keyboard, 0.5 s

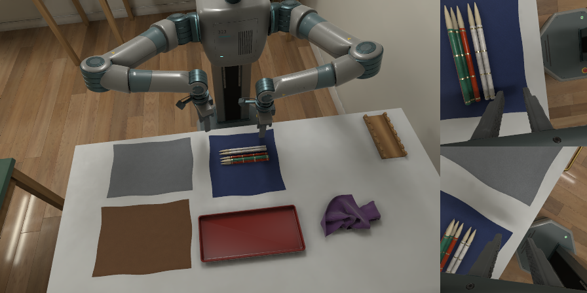R -122 973 690, -1 100 0, -45 -1 89, 47. L 121 1013 675, 0 100 0, -9 0 100, 37. Base. Camera 1934, -5 86 51, 100 6 0

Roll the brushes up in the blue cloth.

R> d37 f38 s12 e11 x8 L> d2 f16 w5
